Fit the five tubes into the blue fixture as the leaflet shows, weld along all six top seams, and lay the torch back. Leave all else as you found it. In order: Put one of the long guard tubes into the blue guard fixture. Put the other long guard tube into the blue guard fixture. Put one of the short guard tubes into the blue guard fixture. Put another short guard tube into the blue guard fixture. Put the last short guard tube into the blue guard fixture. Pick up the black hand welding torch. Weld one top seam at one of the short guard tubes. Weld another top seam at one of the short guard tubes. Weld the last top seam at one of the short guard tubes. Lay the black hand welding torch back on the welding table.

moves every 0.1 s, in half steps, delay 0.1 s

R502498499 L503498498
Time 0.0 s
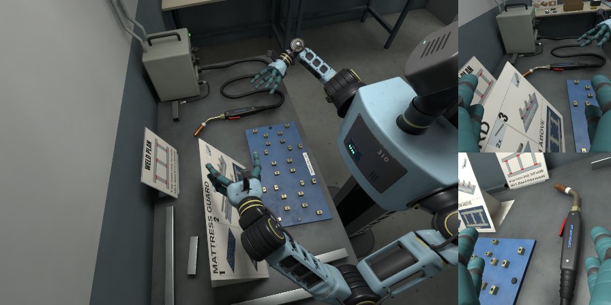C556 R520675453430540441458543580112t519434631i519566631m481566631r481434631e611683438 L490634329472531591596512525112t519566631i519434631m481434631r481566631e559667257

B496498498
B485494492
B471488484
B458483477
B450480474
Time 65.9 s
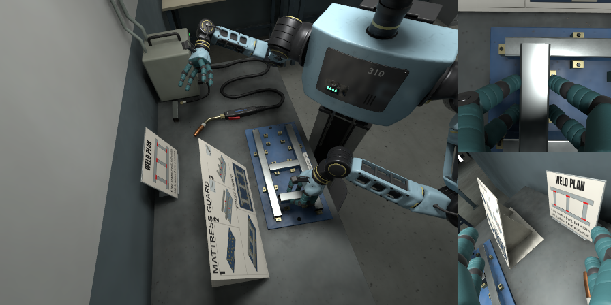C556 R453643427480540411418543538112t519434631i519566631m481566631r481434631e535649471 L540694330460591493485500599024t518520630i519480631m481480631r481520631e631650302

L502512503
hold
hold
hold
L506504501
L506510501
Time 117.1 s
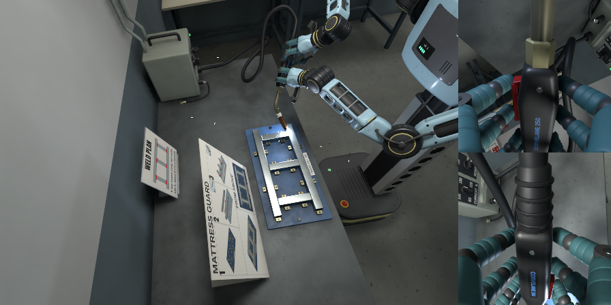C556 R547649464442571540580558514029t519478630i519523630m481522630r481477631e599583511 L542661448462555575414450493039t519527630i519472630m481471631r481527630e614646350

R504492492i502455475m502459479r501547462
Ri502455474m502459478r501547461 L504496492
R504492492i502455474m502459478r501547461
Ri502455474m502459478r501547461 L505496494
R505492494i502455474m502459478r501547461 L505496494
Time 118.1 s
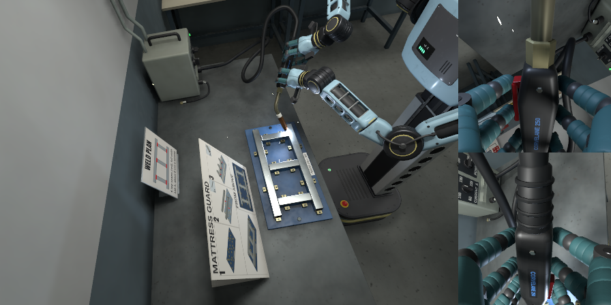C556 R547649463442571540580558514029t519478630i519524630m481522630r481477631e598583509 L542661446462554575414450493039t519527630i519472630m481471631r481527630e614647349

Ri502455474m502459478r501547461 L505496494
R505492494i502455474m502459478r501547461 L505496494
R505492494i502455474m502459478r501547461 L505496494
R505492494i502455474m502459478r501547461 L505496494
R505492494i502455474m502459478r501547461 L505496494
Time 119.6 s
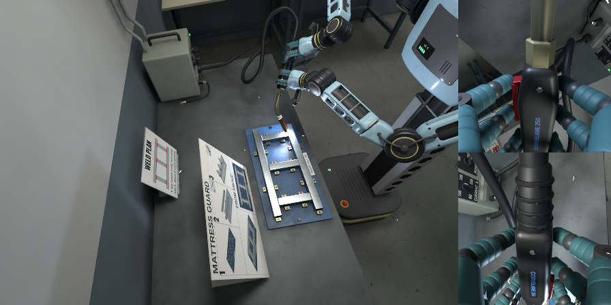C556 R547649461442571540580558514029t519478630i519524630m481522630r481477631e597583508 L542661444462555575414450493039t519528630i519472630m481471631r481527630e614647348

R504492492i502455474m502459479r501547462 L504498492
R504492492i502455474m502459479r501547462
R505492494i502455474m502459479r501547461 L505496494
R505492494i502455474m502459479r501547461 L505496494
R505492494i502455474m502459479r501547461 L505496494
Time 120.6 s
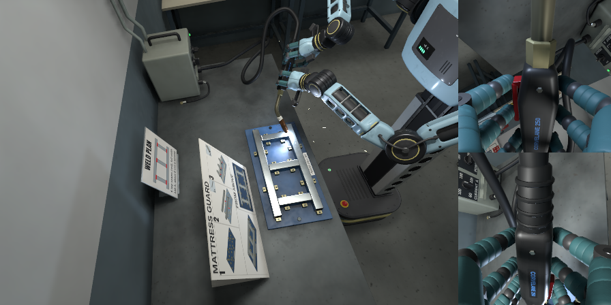C556 R547649459442571540580558514029t519478630i519524630m481522630r481477631e596583506 L542661443462555575414450493039t519528630i519472630m481471631r481527630e615647346

Ri502455474m502459479r501547461
Ri502455474m502459479r501547461
Ri502455474m502459479r501547461
Ri502455474m502459479r501547461
Ri502455474m502459479r501547461
Ri502455474m502459479r501547461
R502486499i502455474m502459479r501547461 L502490499t500495499i500510498m500509498r500490498
R496476505i502455474m502459479r501547461 L496480505t499500500i500501500m500501500r500501500
R496468495i502455474m502459479r501547461 L496474495t500502500i500498500m500498500r500502500
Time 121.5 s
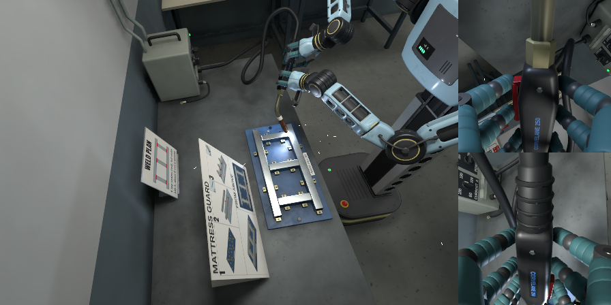C556 R547648459442571540580558514029t519478630i519524630m481522630r481477631e597582507 L542660443462555575414450493040t518528630i519471631m481470631r481527631e614647347

R506468471502496506500i502455474m502459479r501547461 L505472469498502501500t500504500i500496500m500496500r500504500
R516474441501496504500i502455474m502459479r501547461 L515476439496502501500t500510500i500490500m500491500r500511500
R524480418499498506500i502455474m502459479r501547461e466484436 L521480417493504500500t500512500i500488500m500491499r500513500
R526490407499498506500i502455474m502459479r501547461e461488427 L523490406493504500500t500508500i500491500m500491499r500509500
R527502406498498507500i502455474m502459479r501547461e461494417 L525504405493504500500t500503501m500496500
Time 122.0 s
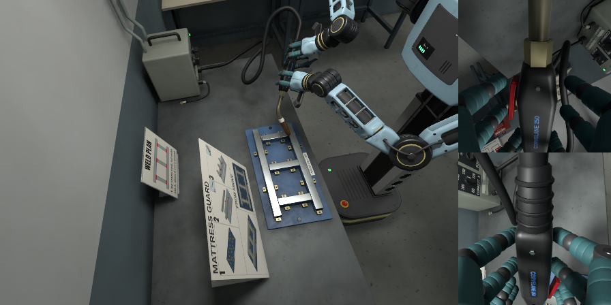C556 R549644449443572539581558511029t519478630i519524630m481522630r481477631e592580498 L543656432463557573414449496064t518540630i519460631m481458631r481540631e615646338

R527512411498498507500i502455474m502459479r501547461e464504420 L522514412493504500500m500500501
R525516422499496508500i502455474m502459479r501547461e470508425 L520520423
R519512441500496507500i502455474m502459479r501547461e479506444 L517516443m500502500
R514504465502492509500i502455474m502459479r501547461 L512510466497502500500
Ri502455474m502459479r501547461 L508502484
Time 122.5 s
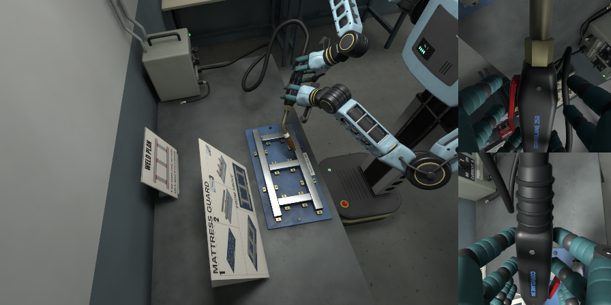C556 R552648434443573537581559507029t519478630i519524630m481522630r481477631e586582485 L546659417464559572414449499066t518541631i519459631m481459631r481540631e621648327

Ri502455474m502459479r501547461
Ri502455474m502459479r501547461
Ri502455474m502459479r501547461
Ri502455474m502459479r501547461
Ri502455474m502459479r501547461
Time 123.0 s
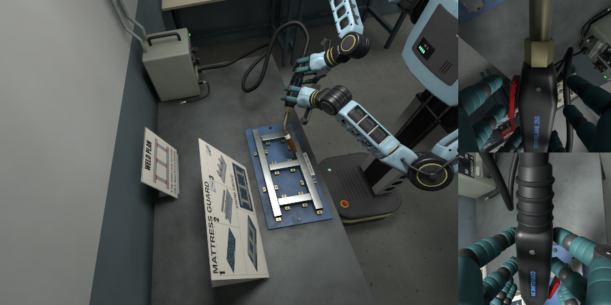C556 R553649434443573536580559507029t519478630i519524630m481522630r481477631e586582485 L547660417464560572414449500065t518541631i519459631m481459631r481540631e621647326

Ri502455474m502459479r501547461 L503498498
Ri502455474m502459479r501547461 L503500498
Ri502455474m502459479r501547461
Ri502455474m502459479r501547461
Ri502455474m502459479r501547461
Ri502455474m502459479r501547461
Ri502455474m502459479r501547461
Ri502455474m502459479r501547461 Lt500494499i500507500m500506500r500494500
R505494496i502455474m502459479r501547461 L503500498497500500500t500488499i500513500m500512500r500488500
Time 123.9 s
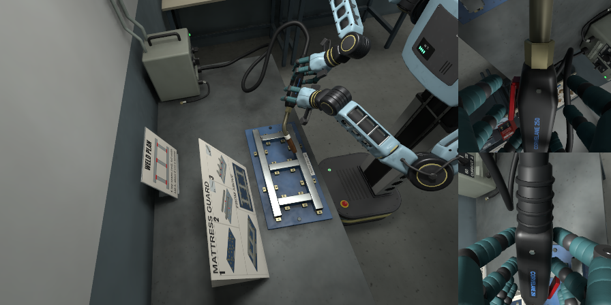C556 R553649434443573536580559507029t519478630i519524630m481522630r481477631e586582485 L546660416464560572414449500065t518541631i519459631m481459631r481540631e621647326

R503498498i502455474m502459479r501547461 L502502499494500499500t500488500m500512500r500488500
R503500500i502455474m502459479r501547461 L501504502494500499500t500488500i500512500m500503500r500488500
R503502500i502455474m502459479r501547461 L501506502t501500500i500501500m500503500r500499500
R506500501508494507500i502455474m502459479r501547461 L504506502t500497499i500508498m500513498r500492498
R506500498i502455474m502459479r501547461 L506504501t500491497i500518495m500523495r500485496
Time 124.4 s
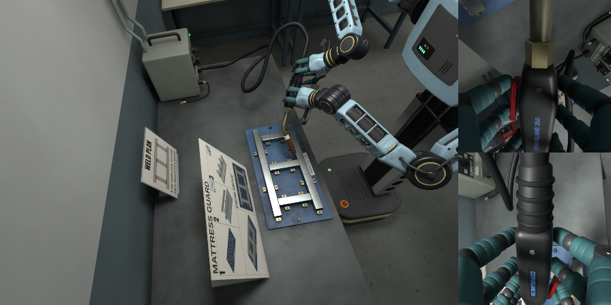C556 R552650434442573536580559507029t519478630i519524630m481522630r481477631e586582485 L546661417465562570414449501043t519529631i519470631m481465631r481529631e620647327

Ri502455474m502459479r501547461 L504502499t500487496i500521494m500525493r500481494
Ri502455474m502459479r501547462 Lm500518495
R506494498i502455474m502459479r501547462 Lt500489497r500482495
Ri502455474m502459479r501547462
Ri502455474m502459479r501547461
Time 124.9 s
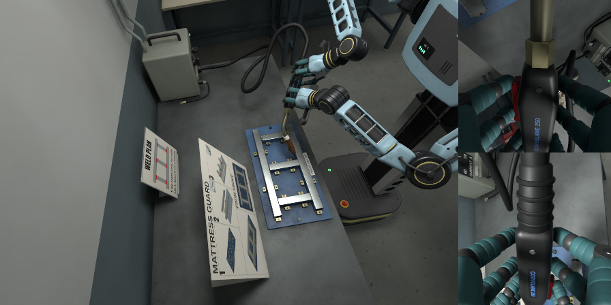C556 R552651435442573537580560507029t519479630i519524630m481522630r481477631e586583485 L546662417465562570414449501039t519527630i519472630m481471631r481527630e620647328

R505492496i502455474m502459479r501547461
Ri502455474m502459479r501547461
Ri502455474m502459479r501547462
Ri502455474m502459479r501547462
Ri502455474m502459479r501547462
R506492495i502455474m502459479r501547461
Ri502455474m502459479r501547461
Ri502455474m502459479r501547462
Ri502455474m502459479r501547462
R506492495i502455474m502459479r501547461
Rt499531484i502455474m502459479r501547461
Ri502455474m502459479r501547461
R511498492i502455474m502459479r501547462 L510504493
R518510484i502455474m502459479r501547462 L517514485
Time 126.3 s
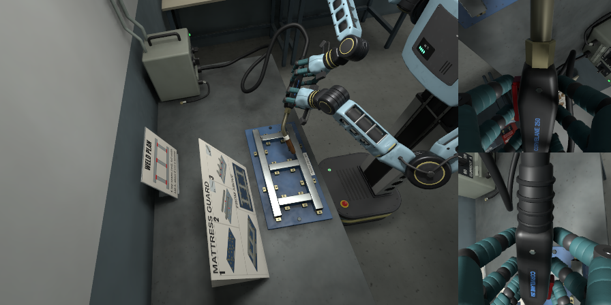C556 R552651435442573537580560507029t518479630i519524630m481522630r481477631e585583485 L546662417465562570414449501039t519527630i519472630m481471631r481527630e620647327

R521514482i502455474m502459479r501547462 L520518483
R518508484i502455474m502459479r501547461 L515512487
Ri502455474m502459479r501547461
Ri502455474m502459479r501547462 L505500496
Ri502455474m502459479r501547461
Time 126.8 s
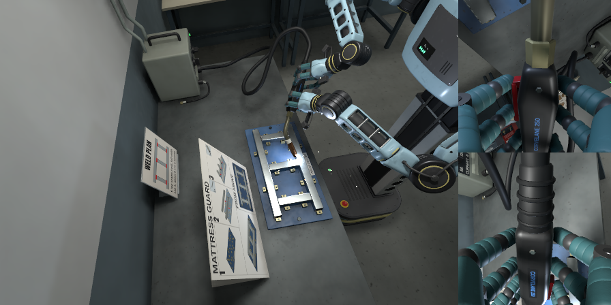C556 R555654433442573537580560507029t518479630i519524630m481522630r481477631e584584482 L548665415465562570414449501039t519527630i519472630m481471631r481527630e622649325

R506492495i502455474m502459479r501547461 L505498496
R505492494i502455474m502459479r501547461
R506492491i502455474m502459479r501547462 L505496494
Ri502455474m502459479r501547462 L505496494
R507492492i502455474m502459479r501547462 L505496494
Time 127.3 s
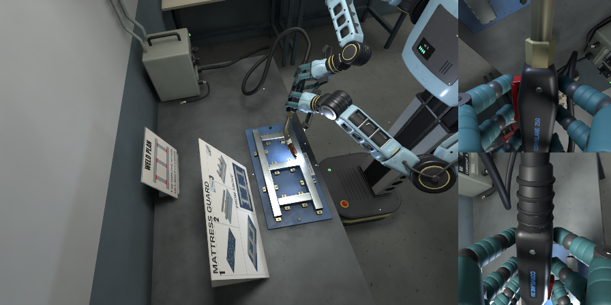C556 R555654432442573537580560507029t518479630i519524630m481522630r481477631e584584482 L548665415465562570414449501039t519527630i519472630m481471631r481527630e623649325

R507492492i502455474m502459479r501547461
Ri502455474m502459479r501547461 L504498495
R504492492i502455474m502459479r501547461 L504498495
Ri502455474m502459479 L502498493
R506492491i502455474m502459479
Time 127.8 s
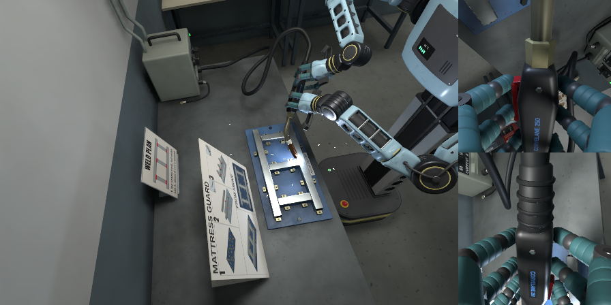C556 R555654432442573537580560507029t518479630i519524630m481522630r481477631e584585481 L548665414465562570414449501039t519527630i519472630m481471631r481527630e623649325

Ri502455474m502459479 L505496494
R507492492i502455474m502459479 L505496494
R507492492i502455474m502459479 L505496494
R507492492i502455474m502459479
Ri502455474m502459479 L504498495
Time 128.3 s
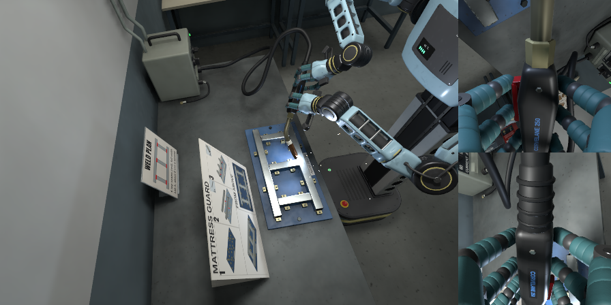C556 R555654431442573537580560507029t518479630i519524630m481522630r481477631e584585481 L549665413465562570414449501039t519527630i519472630m481471631r481527630e623649324

R507492492i502455474m502459479 L504498495
R506492491i502455474m502459479 L504498495
Ri502455474m502459479r501547461 L505496494
Ri502455474m502459479r501547461 L505496494
R507492492i502455474m502459479
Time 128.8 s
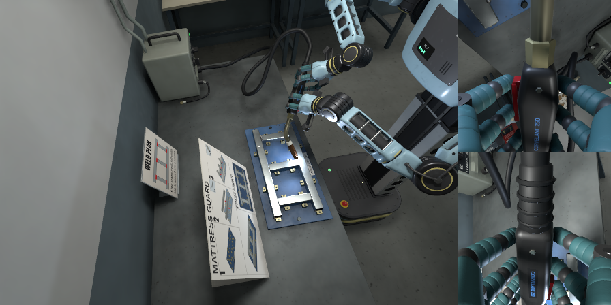C556 R555654430442573537580560507029t518479630i519524630m481522630r481477631e584585480 L549665413465562570414449501039t519527630i519472630m481471631r481527630e624649323

Ri502455474m502459479 L504498495
R505492494i502455474m502459479 L504498495
R504492492i502455474m502459479 L504496495
R506492491i502455474m502459479 L504496495
Ri502455474m502459479 L505496494
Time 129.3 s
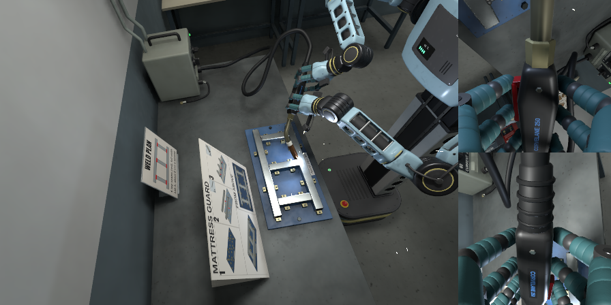C556 R555654429442573537580560507029t518479630i519524630m481522630r481477631e584585479 L549665412465562570414449501039t519527630i519472630m481471631r481527630e624649323

R507492492i502455474m502459479 L505496494
R507492492i502455474m502459479
Ri502455474m502459479 L504498495
R505492494i502455474m502459479 L504498495
R506492491i502455474m502459479 L504498495
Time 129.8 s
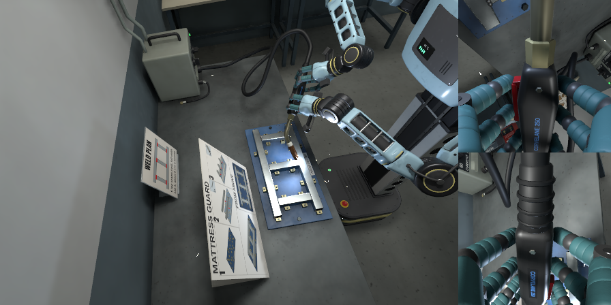C556 R555654429442573537580560507029t518479630i519524630m481522630r481477631e584585479 L549665411465562570414449501039t519527630i519472630m481471631r481527630e624649323

Ri502455474m502459479 L505498494
Ri502455474m502459479 L505496494
R507492492i502455474m502459479 L505496494
Ri502455474m502459479
R505492494i502455474m502459479 L504498495
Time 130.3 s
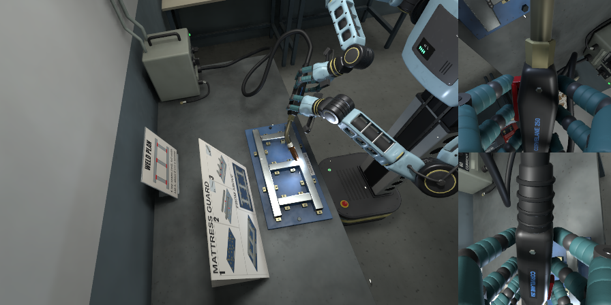C556 R555654428442573537580560507029t518479630i519524630m481522630r481477631e583585478 L549665411465562570414449501039t519527630i519472630m481471631r481527630e624648322

R505492494i502455474m502459479 L504498495
R507492492i502455474m502459479
R507492492i502455474m502459479 L504498495
R507492492i502455474m502459479 L505496494
Ri502455474m501459479
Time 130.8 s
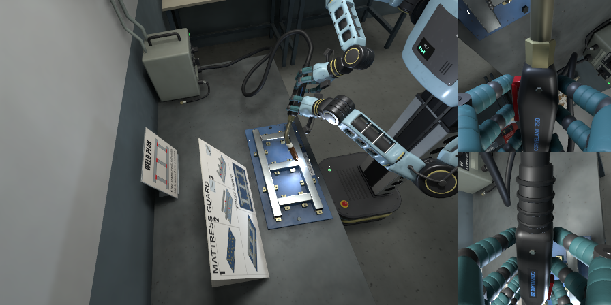C556 R555654427442573537580560507029t518479630i519524630m481522630r481477631e583585477 L549665410465562570414449501039t519527630i519472630m481471631r481527630e625648322

R505492494i502455474m501459479 L504496495
R505492494i502455474m501459479 L504498495
Ri502455474m501459479
Ri502455474m501459479
Ri502455474m501459479
Ri502455474m501459479
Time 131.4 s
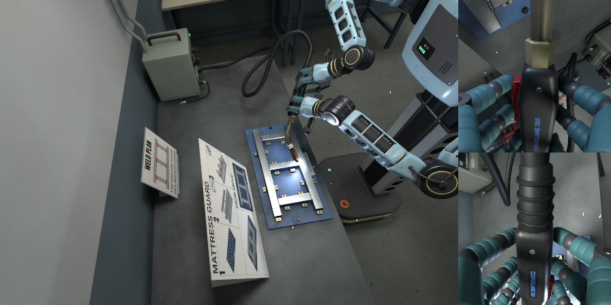C556 R555654427442573537580560507029t518479630i519524630m481522630r481477631e583585477 L549665409465562570414449501039t519527630i519472630m481471631r481527630e625648321

Ri502455474m501459479 Lt500490498i501520494m501518495r501483495
Ri502455474m501459479 L503496500t500492499i501515496m501513497r501487497
R501482504i502455474m501459479 L499488506t500497499i500505499m500505499r500496499
R494474512i502455474m501459479 L492478513t500501500i500499500m500499500r500501500
R486474515503498510500i502455474m501459479 L480476517496502505500t500503500i500497500m500497500r500503500
R479480518500500517500i502455474m501459479 L469478518494506512500t500505500i500495500m500496500r500505500
R473492517497504522500i502455474m501459479 L459484518490508517500t500513500i500488500m500490500r500514500
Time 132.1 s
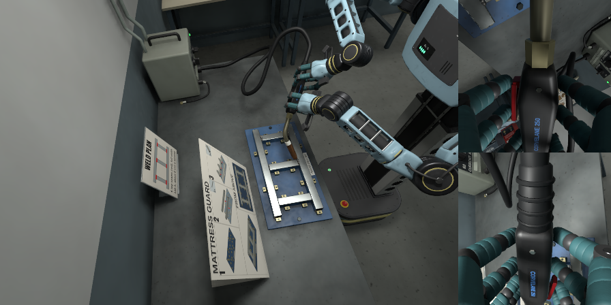C556 R553652429442573537579561506029t518479630i519524630m481522630r481477631e584584479 L546663412464562569414448503044t519530630i519469630m481466631r481529630e622647323

R469502518495504526500i502455474m501459479 L454492519490510520500t500511501m500490500r500512501
R465516516494506529500i502455474m501459479 L451508518489510523500t500507501i500493501m500492500r500508501
R465528516494506529500i502455474m501459479e495520496 L451522518489512523500m500498500
R468534514495504526500i502455474m501459479e494522492 L455530513490510520500m500502500r500501500
R474534509497502522500i502455474m501459479e494520492 L463530510490508517500
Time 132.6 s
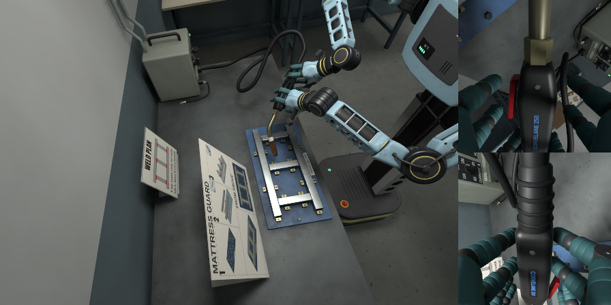C556 R544657434434566537569572494029t518479630i519524630m481522630r481477631e584588482 L534665417461562568424436515066t519541631i519459631m481457631r481541631e615643331

R485520503500500517500i502455474m501458479e495516489 L478520507
R494506499i502455474m501458479e496510488
R503496498i502455474m501458478e498502494
Ri502455474m501458478e498500491
Ri502455474m501458478
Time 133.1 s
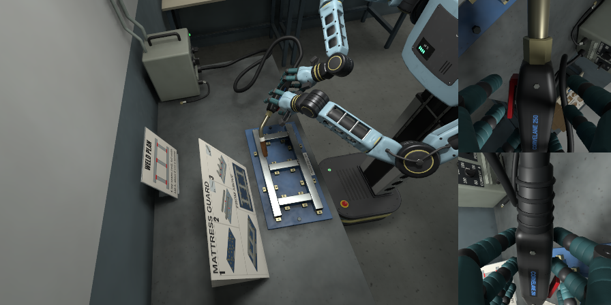C556 R541660435432563536565575490029t518479630i519524630m481522630r481477631e583590482 L531667418459562567428433518066t519541631i519459631m481459631r481541631e614643334

Ri502455474m501458478
Ri502455474m501458478 L505500496501500502500t500488500i500511500m500512500r500488500
R507492492i502455474m501458478 L504500495504502502500
R510492493i502455474m501458478 L505500494505504504500t500488500i500511500m500512500r500488500
R511492492i502455474m501458478 L507496492504502502500t500496500i500508500m500501500r500492500
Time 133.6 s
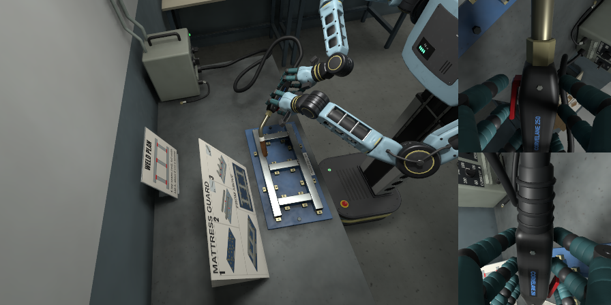C556 R541660435432563536565576490029t518479630i519524630m481522630r481477631e583590482 L531668418459561568428432518045t519530631i519468632m481466631r481531631e614643333

R511492492i502455474m501458478 Lt500497499i500505499m500507499r500495499
R511490492i502455474m501458478 L506496495t500492498i500513497m500516497r500488497
Ri502455474m501458478 L506498495t500487496i500521493m500526493r500480494
R508492494i502455474m501458478 Lm500523494
Ri502455474m501458478 Lm500519495
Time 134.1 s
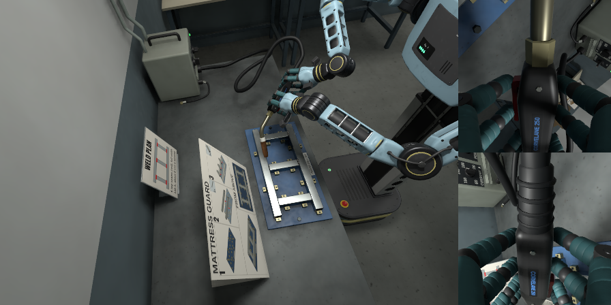C556 R542660434432563536565576490029t518479630i519524630m481522630r481477631e583590482 L532668417459560569429432517039t519527630i519472631m481471631r481526631e615644332

Ri502455474m501458478 Lm500518495
Ri502455474m501458478
Ri502455474m501458478
Ri502455474m501458478
Ri502455474m501458478
R506494495i502455474m501458478 L505498496
R512502486t500530484i502455474m501458478 L509508486
R518512477i502455474m501458478 L515516477
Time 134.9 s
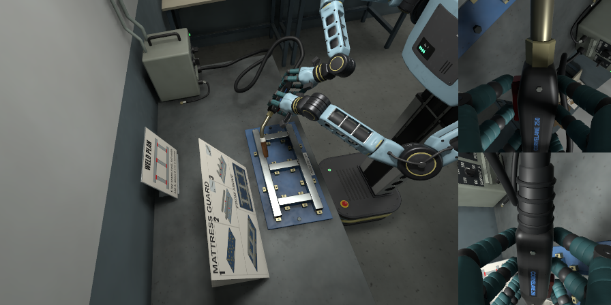C556 R542660434432563536565576490029t518479630i519524630m481522630r481477631e583590481 L532668417459560569429432517039t519527630i519472631m481471631r481526631e615644332

R517510475i501455474m501458478 L515516477
Ri502455474m501459478
Ri502455474m501458478
Ri502455474m501458478
Ri502455474m501458478
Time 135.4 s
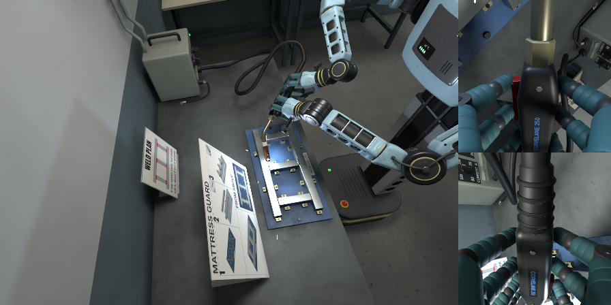C556 R544663431432563536565576490029t519479630i519524630m481522630r481477631e582592478 L533670414459560569429432517039t519527630i519472631m481471631r481526631e617645330

R506492495i502455474m501458478 L505498496
Ri502455474m501458478 L504498495
R507492492i502455474m501458478 L504498492
R507492492i502455474m501458478
Ri502455474m501458478
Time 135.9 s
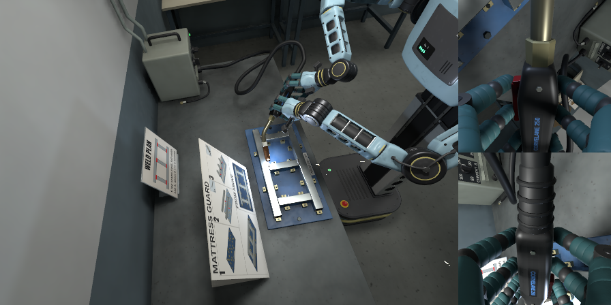C556 R544663431432563536565576490029t519479630i519524630m481522630r481477631e582592478 L533671413459560569429432517039t519527630i519472631m481471631r481526631e617645329

R505492494i502455474m501458478 L504496495
R505492494i502455474m501458478 L504496495
R507492492i502455474m501458478 L505498494
Ri502455474m501458478 L505498494
R507492492i502455474m501458478 L505498494
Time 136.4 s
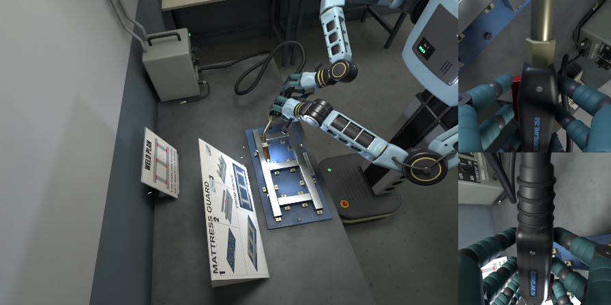C556 R544663430432563536565576490029t519479630i519524630m481522630r481477631e582592477 L533670413459560569429432517039t519527630i519472631m481471631r481526631e618645329

Ri502455474m501458478
R505492494i502455474m501458478 L504498495
R505492494i502455474m501458478 L504498495
R507492492i502455474m501458478 L502498493
Ri502455474m501458478 L505496494
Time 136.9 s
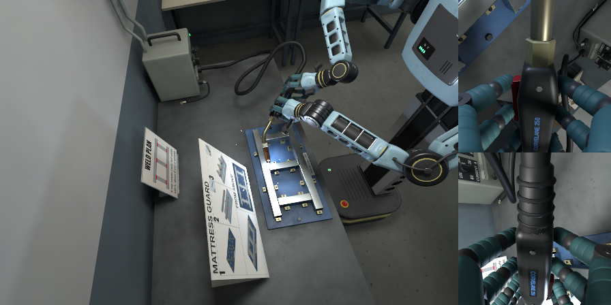C556 R544663429432563536565576490029t519479630i519524630m481522630r481477631e582592477 L533671412459560569429432517039t519527630i519472631m481471631r481526631e618645329

R507492492i502455474m501458478 L505496494
Ri502455474m501458478
R505492494i502455474m501458478 L504498495
R505492494i502455474m501458478 L504498495
Ri502455474m501458478 L504498495
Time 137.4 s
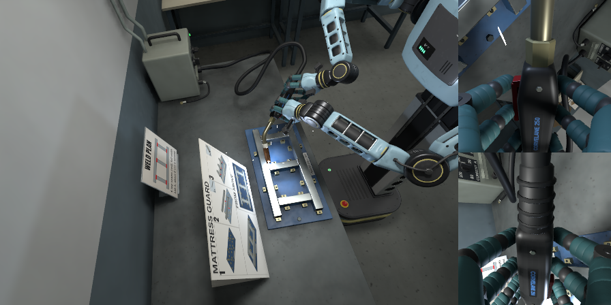C556 R544663429432563536565576490029t519479630i519524630m481522630r481477631e582593476 L533670411459560569429432517039t519527630i519472631m481471631r481526631e618645328

R507492492i502455474m501458478 L505498494
Ri502455474m501458478
Ri502455474m501458478 L505498494
R505492494i502455474m501458478 L504496495
R505492494i502455474m501458478 L504496495
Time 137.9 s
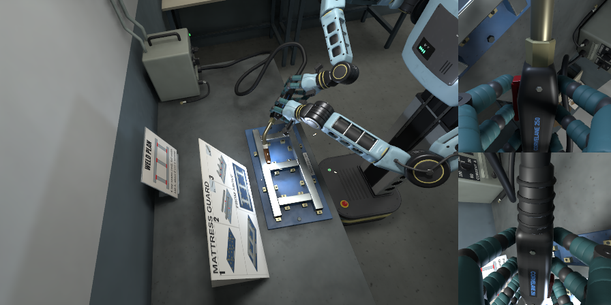C556 R544663428432563536565576490029t519479630i519524630m481522630r481477631e581593475 L534671411459560569429432517039t519527630i519472631m481471631r481526631e618645328

Ri502455474m501458478 L504496495
R507492492i502455474m501458478 L504498495
Ri502455474m501458478 L504498495
Ri502455474m501458478 L505498494
R507492492i502455474m501458478
